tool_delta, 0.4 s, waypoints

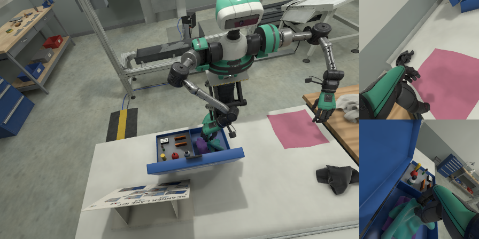R 47 816 478, -6 100 -1, -100 -6 -2, 0, tips 15 41 123, 21 55 125, 4 55 124, -13 51 122, -28 53 109. L 656 828 597, 0 100 -1, 29 1 96, 72, tips 15 -3 125, 21 -90 126, 4 -90 125, -12 -91 122, -27 -89 109. Base. Camera 1781, -11 78 61, 99 14 0

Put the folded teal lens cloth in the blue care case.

R498484442488500495500t501510496i499493498m500499499r500500500l500500500 L500500500500500500501t500500500i500500500m500500500r500500500l499496499 B500500500
